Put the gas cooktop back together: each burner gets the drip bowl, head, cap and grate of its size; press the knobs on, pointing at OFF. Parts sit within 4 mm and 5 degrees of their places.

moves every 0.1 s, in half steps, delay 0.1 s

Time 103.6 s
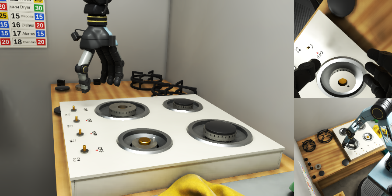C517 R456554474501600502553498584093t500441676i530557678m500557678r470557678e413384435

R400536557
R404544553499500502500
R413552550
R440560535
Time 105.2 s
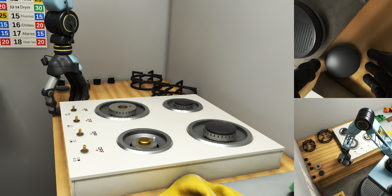C517 R429580489500600501553499585093t500441676i530557678m500557678r470557678e412399462

R500506500
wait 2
Rt500503500i500497500m500497500r500497500
R500502500t500508500i500496500m500496500r500496500
Rt500517499i500491500m500491500r500491500
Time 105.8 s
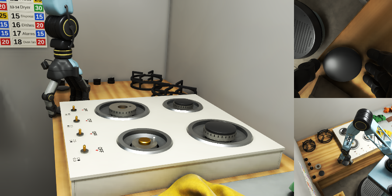C517 R429581489500600501553499585090t500442676i530555678m500556678r470555678e412400462

Rt500525498i500488500m500487500r500487500
Rt500523497i500487499m500486499r500486499
Rt500521497i500487499m500483499r500486499
Rt500521497i500489499m500479498r500489499
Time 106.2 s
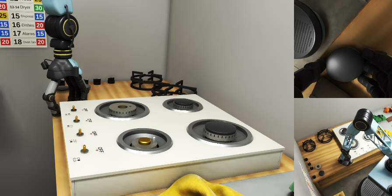C517 R429581489500600501553499585075t500454675i530542678m500552678r470542678e412400462

Rt500522496m500478498
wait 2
R500488500
R501470498
R507442496
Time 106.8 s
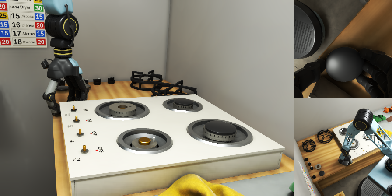C517 R429579489500600501553499585075t500453675i530541678m500551678r470542678e411398460

R516420488
R538410478
R556414464
R573430454498500499500
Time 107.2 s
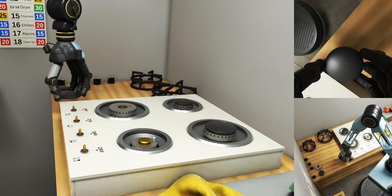C517 R436562485500600502553498585075t500453675i530541678m500551678r470542678e408387445

R583448449
R591466445
R594478442
R596490440
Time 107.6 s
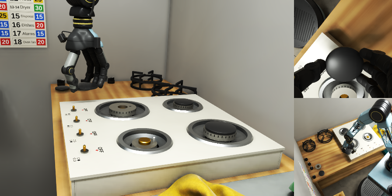C517 R454555474500600501553499585075t500453675i530541678m500551678r470542678e414383434

R594498442
R596510442
R591518445
R576526453
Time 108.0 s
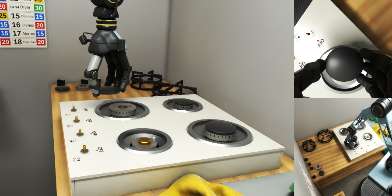C517 R473556462500600501553499585075t500453675i530541678m500551678r470542678e425386428

R556526466
R528516481
hold
R500498500
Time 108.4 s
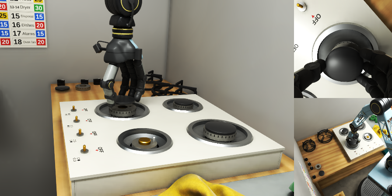C517 R481560457500600501553499585075t500453675i530541678m500551678r470542678e432389427

hold
R499500502
R501506504502500501500
R504514507504500501500
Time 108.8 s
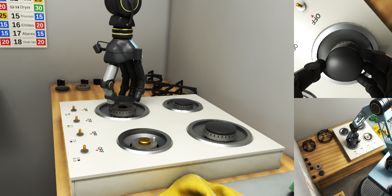C517 R480561458500600501553499585075t500453675i530541678m500551678r470542678e432390428

R505520506504500501500
R503518503t500517497i500494499m500485498r500494499
R499512502t500506500i500498500m500495500r500498500
Rt500499500i500501500m500501500r500501500
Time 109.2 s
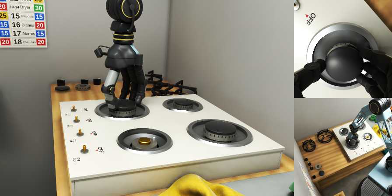C517 R481565459500600503553498585076t500453676i530542678m500552678r470542678e436392428

hold
R502494501i500501500m500501500r500501500
R501490502t500499500i500501500m500501500r500501500
R501484502t500497500i500503500m500503500r500503500
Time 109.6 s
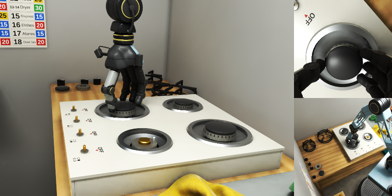C517 R481564459500600503553498585078t500452676i530543678m500553678r470543678e436392428

R500476500t500493500i500509500m500506500r500509500
R500472500t500492500i500512500m500508500r500511500
R500480500m500505500r500509500
Rm500501499
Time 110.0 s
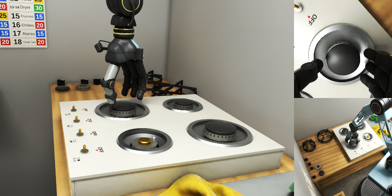C517 R481559459500600503553498585092t500445676i530553678m500560679r470553678e432389426

hold
Rm500498500
R499500504t500502500i500498500r500498500
R490492522500506500500t500504500i500495500m500495500r500495500
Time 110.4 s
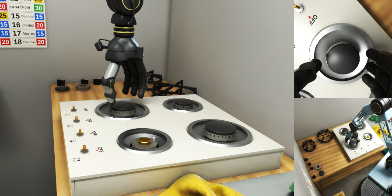C517 R481559460500600503553498585091t500444676i530555678m500558678r470555678e432389426

R476486547500512500500m500495500
R461488576500518500500m500495500r500497500
R454494595500524500500m500495500e457504565
R449500604499532502500t500504500i500498500m500498500r500498500e452510574
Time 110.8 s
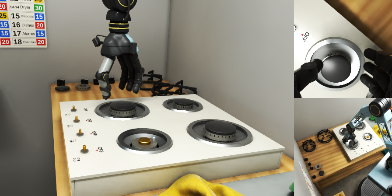C517 R475557473500600503563498577082t500447676i530550678m500553678r470550678e426389434

R449502606499536502500t500501500i500500501m500499500r500499500
R449504606499538502500i500500501m500498500
R449504606500540500500i500501500r500501500
R447508605500542500500
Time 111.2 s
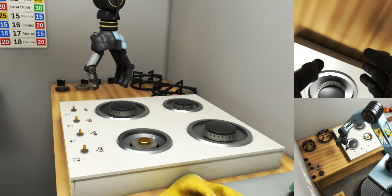C517 R464558495500600502582499557079t500448676i530550679m500551678r470549678e416392449

R447508604500544500500
R451510605499546502500
R451512605499546502500
R449514604500544500500
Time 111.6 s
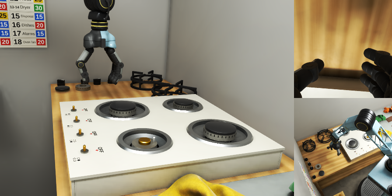C517 R454560516500600501596500528079t500448676i530550678m500550678r470550678e405398464

R449514604500542500500
R449514604500540500500
R449516604500538500500
R450518602500536500500
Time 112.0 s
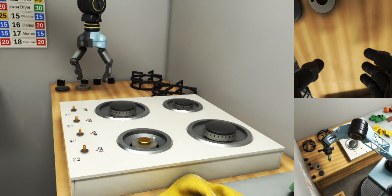C517 R443563537500600500600500499078t500448676i530550678m500550678r470550678e394407477

R450520602500532500500
R452526603500524500500
R453530599500518500500
R460530582
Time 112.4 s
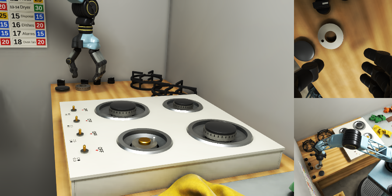C517 R433568558500600499598500481078t500448676i530550678m500550678r470550678e385419488

R470528560502504499500e476546535
R484518533
hold
R502498501502500501500
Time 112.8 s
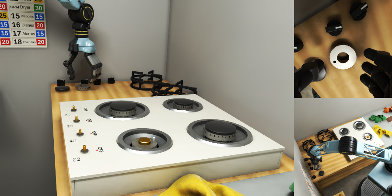C517 R428572567501600499598499479078t500448676i530550678m500550678r470550678e381426493

hold
R502502499
R502518501
R502536501
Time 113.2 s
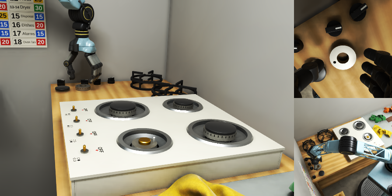C517 R429573567500600500598500479078t500448676i530550678m500550678r470550678e382426493

R502544501
R501540498t500502500i500498500m500498500r500498500
R499524498t500505500i500495500m500495500r500495500
R500510500t500509500i500492500m500492500r500491500
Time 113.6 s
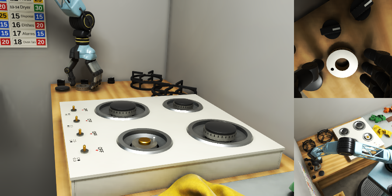C517 R429581567500600500598500479075t500450676i530549678m500548678r470548678e383431496

R500502500t500511500i500490500m500490500r500489500
Rt500511500i500489500m500489500r500489500
Rt500501500i500501500m500499500r500501500
Rt500505499i500501499m500497499r500501500
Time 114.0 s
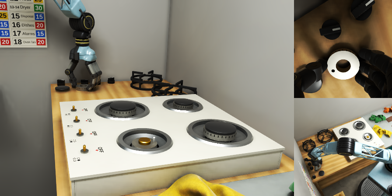C517 R429581567500600500598500479064t500456676i530539678m500543679r470538678e383431496

Rt500511498i500499499m500493499r500499499
Rm500492499
Rt500514497i500493499m500488498r500494499
Rm500486498r500495499
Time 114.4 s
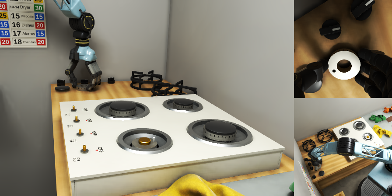C517 R429581567500600500598500479063t500459675i530537677m500545678r470537677e383431496

Rt500512498i500495500m500485498r500495500
Rt500513498m500483498r500496500
R500498500
R501486498500498500500
R502468494500494500500
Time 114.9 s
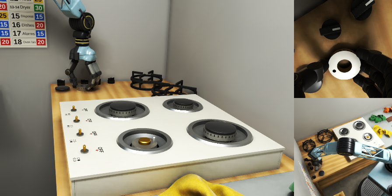C517 R429580567500600500598500479062t500459676i530534677m500545678r470534677e383431496

R510446478500484500500
R519430456500472500500
R530432432500462500500
R539440414500456500500
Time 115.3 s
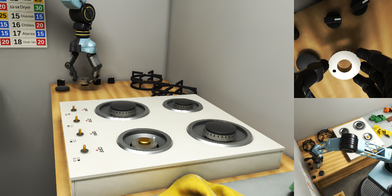C517 R432568559501600500600499497062t500459676i530534677m500545679r470534677e386419488

R542454404499450502500
R546462399499444502500
R544470396498440499500
R546474397498438499500
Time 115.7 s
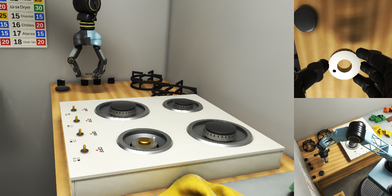C517 R442560539500600501594499535062t500459676i530534677m500545679r470534677e397405474

R544480396498434499500
R547482395498432501500
R547486393500428500500
R547486395500428500500
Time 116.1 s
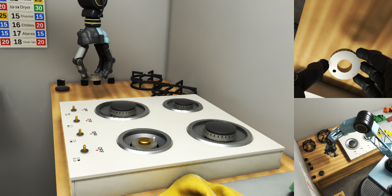C517 R451557517500600501566499575062t500459676i530534677m500545679r470534677e408396459

R546490397498428499500
R544490398498428499500
R543494400498428501500
R543494402499430502500
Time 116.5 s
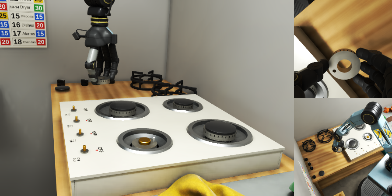C517 R460555496500600500521500598062t500459676i530534677m500545679r470534677e419390443

R542496404500432500500
R541496408498434499500
R539498407498436499500
R541500408498438499500
